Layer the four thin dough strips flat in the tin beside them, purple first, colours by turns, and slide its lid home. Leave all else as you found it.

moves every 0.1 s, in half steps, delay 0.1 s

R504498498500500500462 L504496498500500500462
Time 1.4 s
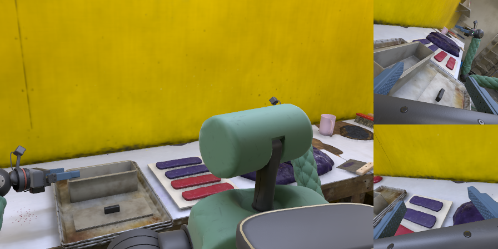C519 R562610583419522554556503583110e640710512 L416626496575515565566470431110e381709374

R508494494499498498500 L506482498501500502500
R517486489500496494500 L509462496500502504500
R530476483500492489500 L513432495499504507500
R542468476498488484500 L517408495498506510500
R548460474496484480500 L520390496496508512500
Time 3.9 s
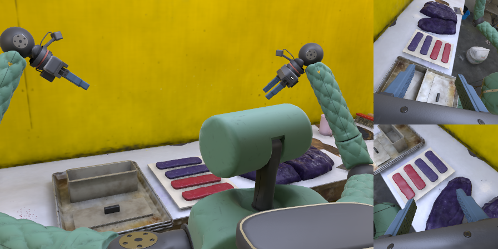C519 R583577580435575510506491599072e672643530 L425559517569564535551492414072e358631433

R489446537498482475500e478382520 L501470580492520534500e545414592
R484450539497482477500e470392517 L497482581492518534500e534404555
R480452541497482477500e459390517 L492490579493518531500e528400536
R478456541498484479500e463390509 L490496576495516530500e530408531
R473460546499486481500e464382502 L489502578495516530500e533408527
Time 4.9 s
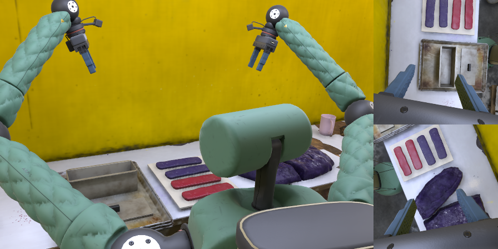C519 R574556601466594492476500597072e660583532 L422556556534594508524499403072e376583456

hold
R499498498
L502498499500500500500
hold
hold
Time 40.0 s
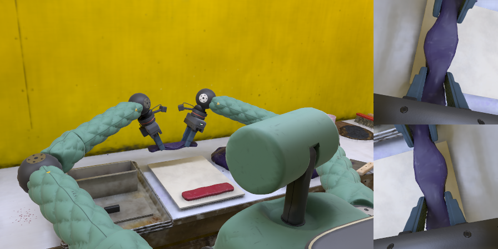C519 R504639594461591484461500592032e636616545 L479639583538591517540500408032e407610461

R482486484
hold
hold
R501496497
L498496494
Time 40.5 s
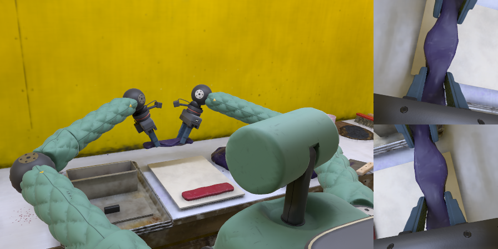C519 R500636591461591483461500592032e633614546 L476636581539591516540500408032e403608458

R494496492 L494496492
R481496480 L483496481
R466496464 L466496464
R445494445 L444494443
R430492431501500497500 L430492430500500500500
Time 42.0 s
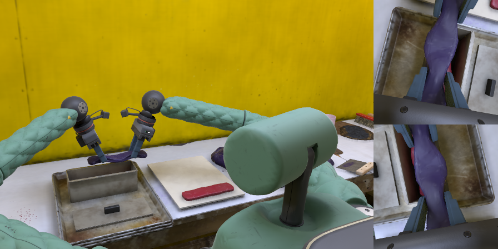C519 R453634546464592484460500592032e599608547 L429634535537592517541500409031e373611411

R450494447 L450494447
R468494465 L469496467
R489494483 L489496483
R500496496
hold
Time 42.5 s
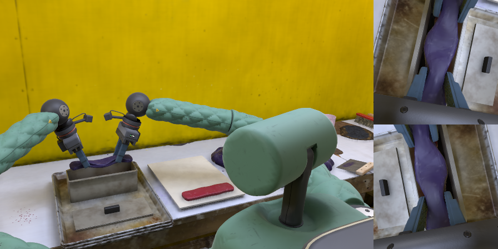C519 R443633536464592484459500591032e587606545 L419633525536592516541500409031e369612398

hold
R501496497
hold
R504496498 L503494501
R506496500 L504494500
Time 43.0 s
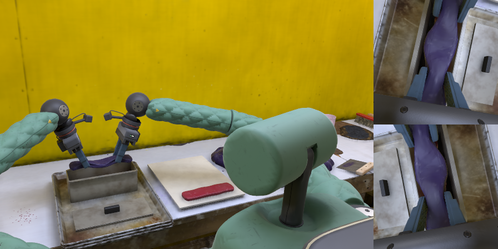C519 R443633536464592484459500591032e587606545 L419633525536592516541500409031e368612397

hold
hold
hold
hold
R502514499504500494500 L504514500498500505500
R503534501506500489500 L504534500496500510500
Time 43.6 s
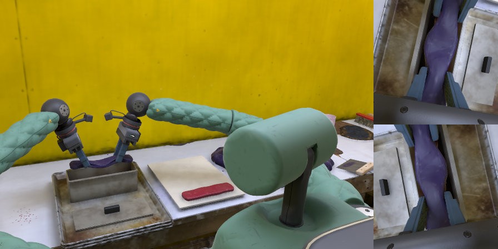C519 R443633536465592484459500591032e588606545 L419633525536592516541500409031e369612398

R502550499504500490500 L504550500496500510500
R504556500503500492500 L502556499497500508500
R504550498 L504552498498500505500e502516510
R504542498501500497500 L504542498
R504530498 L504526498
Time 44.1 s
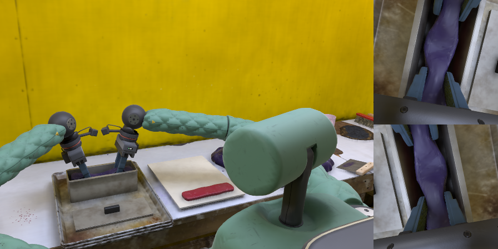C519 R443647536472595487459500591032e585609545 L419647526529595513541500409031e369615399

R504516498500500500510 L502516499501500502510
R502506499 L502508499
hold
R502498499
hold
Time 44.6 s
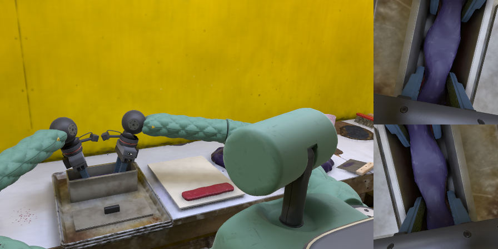C519 R444651536472595487459500591042e585612545 L419651526528595513541501409041e368617398

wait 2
R504474498 L504474498
R504450498 L504448498
R509422501 L509420501500500500500
R520408507501500502500 L518408506499500498500
R551426520498500505500e538478504 L548426517500500496500e515476546
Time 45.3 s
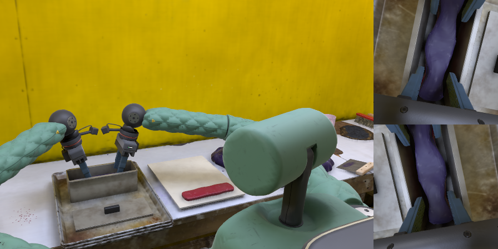C519 R444642536472595487459500591042e585608545 L420642526528595513541501409041e369614399

R583454528497500508530 L576454527501500493531e518488553
R604480522497500508500 L596478519503500492500e516500550
R611490506496500506500 L603490503504500494500e513502536
R608496488497500503500 L602496484503500497500
R606498480499498503500 L600498474503500497500
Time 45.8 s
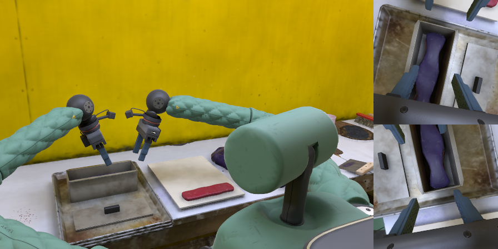C519 R465632541467593485459500591072e607605547 L439631530533593515541500409071e372609408

R609498476499498503500 L603498471502500495500
R611500476497498503500 L605502472
R609502476497500503500 L604502474501498497500
R610504478497500503500e603518481 L602502475501498497500e515498535
R610504478 L600502476500500496500e516498539
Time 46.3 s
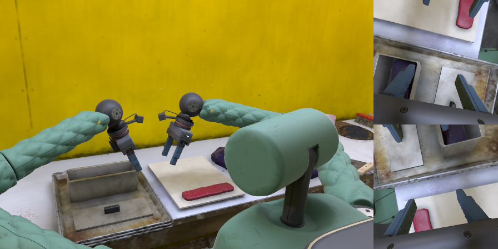C519 R493632536464592484459499591072e636610545 L466632523535592517542500409072e374609414

R612506482498498501500 L604506479500500496500e523498549
R609518492 L600518487
R606530504 L599530498
R598544516499500498500 L590542513500500500500
R591552525501500497500 L583552522499500503500
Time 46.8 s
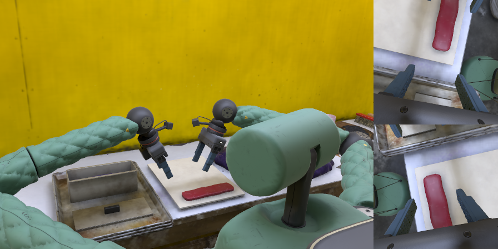C519 R522636533462591483458499591072e665615536 L492636519537591517542500409072e380608426

R585558532500500496500e571526462 L576558527e543516573
R575554530502500495500 L567552526499500503500e543516567
R557542522 L549542519
R537526515 L533528512501500502500
R516510506 L513510505
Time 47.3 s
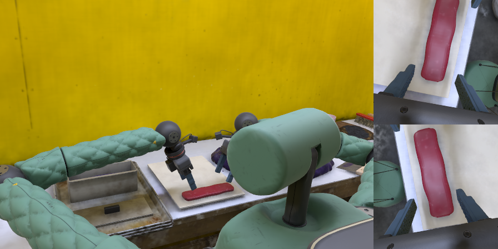C519 R543651541465592484458500591072e684621526 L511651526535592516542500409072e390611443

L504502498
hold
hold
hold
hold
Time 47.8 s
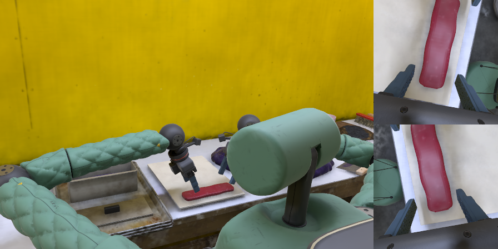C519 R545652542465592484458500591072e686622524 L513653527535592516542500409072e392612445

hold
R497498497 L497496497
hold
hold
hold
R491514495499498498500 L506516500500498500500
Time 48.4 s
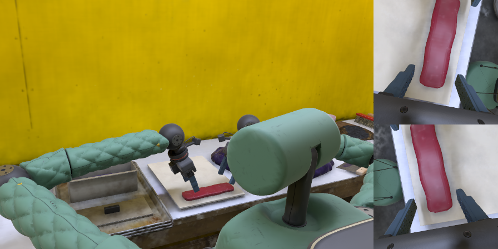C519 R545653542465592484458500591072e686622525 L513652527535592516542500409072e392612445

R484532492499496498500 L514534503500496500500
R480540493500494500500 L517542504500496500500
R482536492 L515538505500496500500
R488526492 L512526502
R492516492 L506516500
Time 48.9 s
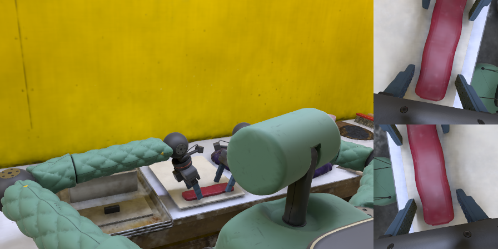C519 R541662541466592482455500589072e683625527 L517662528534592517545500411072e394615448

R497504497
hold
R499496498502500499466 L499496498500500500465
hold
hold
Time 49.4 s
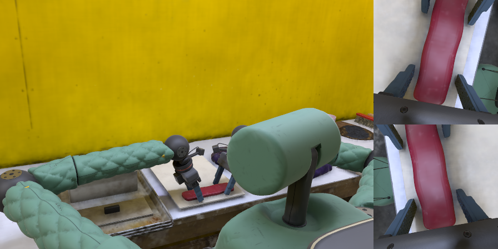C519 R541663540466593483455500589072e683626527 L517663528534592517545500411071e394617448

hold
hold
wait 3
R499498498500500500496 L500498496500500500496
hold
L499498498
